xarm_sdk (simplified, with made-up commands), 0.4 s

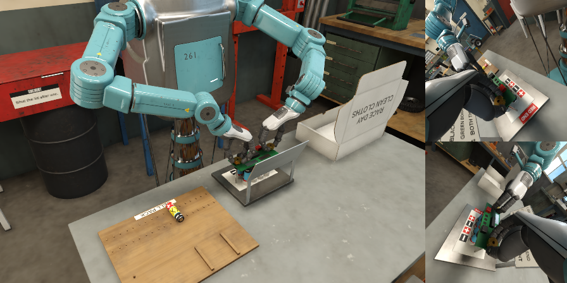R 427 -87 976, 0 -1 -100, 39 92 0, 17, tips 15 32 124, 24 64 126, 6 64 125. L 436 52 975, -1 0 -100, 19 98 0, 18, tips 16 -31 124, 24 -64 125, 6 -63 125. Base. Camera 994 -622 1557, -66 51 -55, 61 79 0
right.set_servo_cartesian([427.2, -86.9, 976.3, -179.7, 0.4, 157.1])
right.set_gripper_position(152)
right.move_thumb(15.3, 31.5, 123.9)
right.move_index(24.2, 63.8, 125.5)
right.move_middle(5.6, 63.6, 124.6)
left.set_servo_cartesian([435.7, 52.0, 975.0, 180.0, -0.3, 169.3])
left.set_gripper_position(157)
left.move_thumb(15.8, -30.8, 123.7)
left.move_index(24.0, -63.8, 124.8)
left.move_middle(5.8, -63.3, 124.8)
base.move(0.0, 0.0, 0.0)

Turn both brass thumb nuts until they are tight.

right.set_servo_cartesian([428.5, -85.6, 976.2, -180.0, 0.2, 117.2])
right.set_gripper_position(19)
right.move_thumb(16.7, 49.8, 117.7)
right.move_index(22.2, 53.3, 122.5)
right.move_middle(5.5, 55.8, 121.4)
left.set_servo_cartesian([435.8, 51.4, 975.7, 180.0, -0.3, 129.4])
left.set_gripper_position(25)
left.move_thumb(15.8, -46.8, 118.7)
left.move_index(22.7, -55.7, 122.3)
left.move_middle(5.7, -54.3, 121.5)
base.move(-0.1, -0.2, 0.0)
